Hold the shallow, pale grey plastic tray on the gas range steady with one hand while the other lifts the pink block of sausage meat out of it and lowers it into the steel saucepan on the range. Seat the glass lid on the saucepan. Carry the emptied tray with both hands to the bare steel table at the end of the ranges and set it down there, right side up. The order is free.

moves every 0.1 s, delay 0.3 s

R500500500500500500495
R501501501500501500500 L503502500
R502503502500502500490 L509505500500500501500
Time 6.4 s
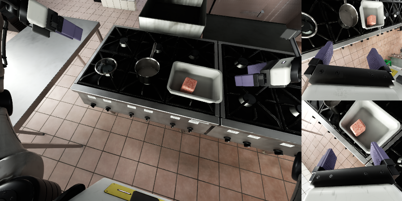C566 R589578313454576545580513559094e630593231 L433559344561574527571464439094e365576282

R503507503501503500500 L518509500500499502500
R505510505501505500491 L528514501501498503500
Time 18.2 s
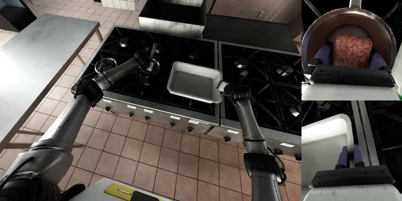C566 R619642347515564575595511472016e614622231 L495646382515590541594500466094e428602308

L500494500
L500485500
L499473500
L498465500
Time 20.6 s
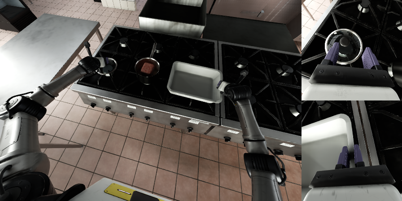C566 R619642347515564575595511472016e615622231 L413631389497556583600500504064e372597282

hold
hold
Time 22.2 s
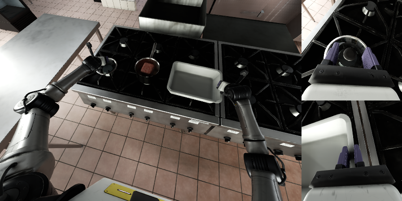C566 R619642347515564575595511472016e614622231 L409641403495554584600500505064e381602289

hold
hold
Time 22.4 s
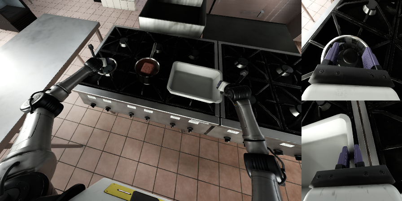C566 R619642347515564575595511472016e614622231 L409645404496554584600500505064e384604290

L500500500500500500460
L500500500500500500460
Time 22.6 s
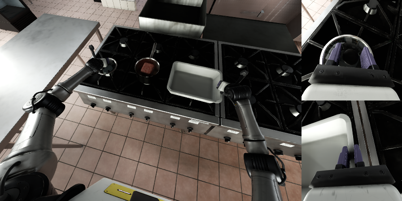C566 R619642347515564575595511472016e614622231 L409646405496554584600500505053e384604290

L500500500500500500460
L500500500500500500490
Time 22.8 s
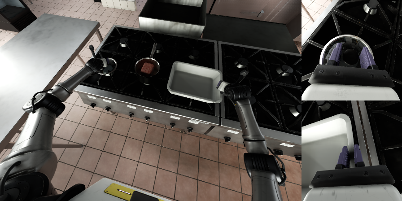C566 R619642347515564575595511472016e614622231 L409646405496554584600500505050e384604290

L500500500500500500490
L500500500500500500490
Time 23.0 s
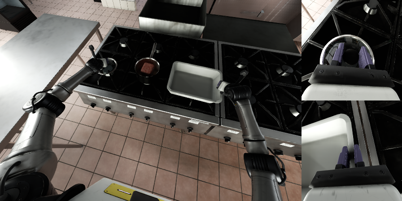C566 R619642347515564575595511472016e614622231 L409646405496554584600500505041e384604290

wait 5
L500495500
L501489500
L505480499
L511474498500501500500
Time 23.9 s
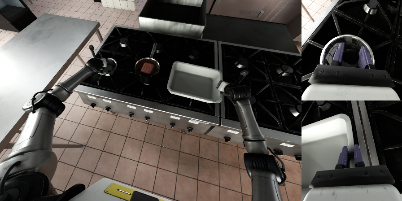C566 R619642347515564575595511472016e614622231 L409646405496554584600500505040e384604290

L520469495500502500500
L528465493500503500500
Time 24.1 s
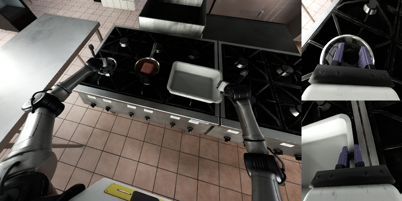C566 R619642347515564575595511472016e614622232 L409645405495554584600500505040e384604290

L537465492500504499500e500488505
L542468491500504499500e504490507
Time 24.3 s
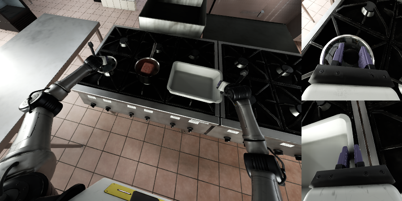C566 R619642347515564575595511472016e614622231 L411639404496554584600500505040e383602290

L545470490500505500500e507493508
L546473489500505500500e510496509
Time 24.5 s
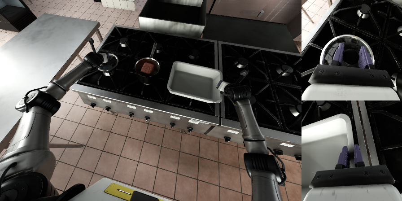C566 R619642347515564575595511472016e614622231 L417632402498554584600500503040e382600291

L548479488501505500500e514500510
L550486488501505500500e517501511
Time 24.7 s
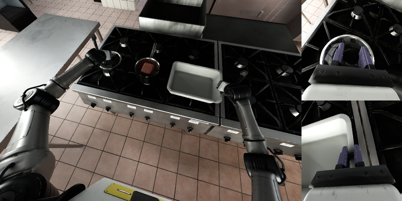C566 R619643347515564575595511472016e614622231 L423627401500554584600500500040e383598292

L552494487500505500500
L553498487500505500500
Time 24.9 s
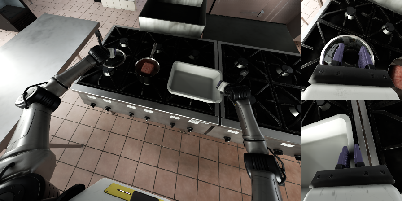C566 R619642347515564575595511472016e614622231 L433621399503555584600500497040e385597294

L554501487500506500500
L554501487500506500500
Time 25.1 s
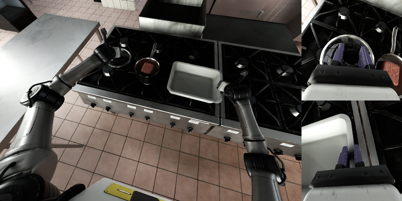C566 R619642347515564575595511472016e614622231 L447616395506554584600500492040e388597296

L553501486500506500500e529505511
L553501486500506500500e529504510
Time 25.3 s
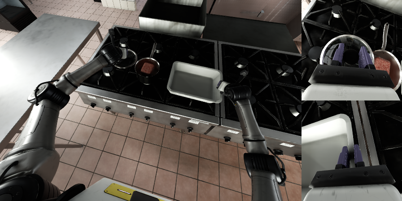C566 R619642347515564575595511472016e614622231 L455616393509554584599500490040e393598299

L547501488500505499500e528504509
L540501490500504499500
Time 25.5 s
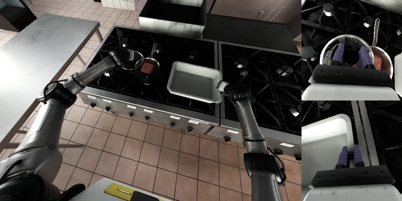C566 R619642348515564575595511472016e614622231 L470616390513554583599500484040e400600301

L529501493500503500500
L519500495
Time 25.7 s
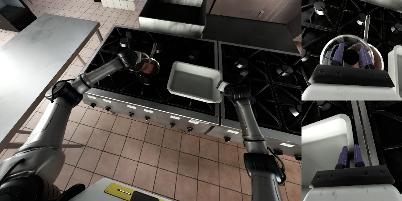C566 R619642348515564575595511472016e614622231 L481617387517554582598500480040e406601304

L508499498500501500500
L502499500
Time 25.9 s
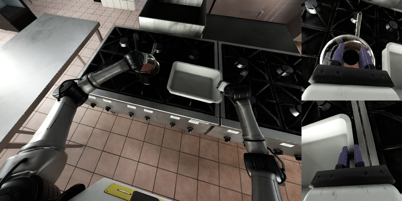C566 R619642347515564575595511472016e614622231 L490617384520554582597500477040e411602305

hold
hold
